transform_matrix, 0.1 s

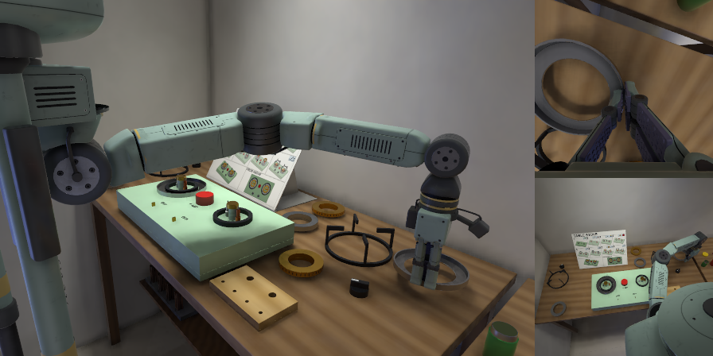R 618 -524 53, 0 0 -100, -100 -8 0, 2. Base. Camera -51 -640 445, 76 57 -31, 61 -79 3
matrix: 0.084 -0.996 -0.004 0.618 -0.996 -0.084 -0.002 -0.524 0.002 0.004 -1.000 0.053; gripper: 0.002
base: 0.000 0.000 0.000

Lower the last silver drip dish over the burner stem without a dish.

matrix: 0.137 -0.991 0.001 0.611 -0.991 -0.137 0.000 -0.500 0.000 -0.001 -1.000 0.095; gripper: 0.000
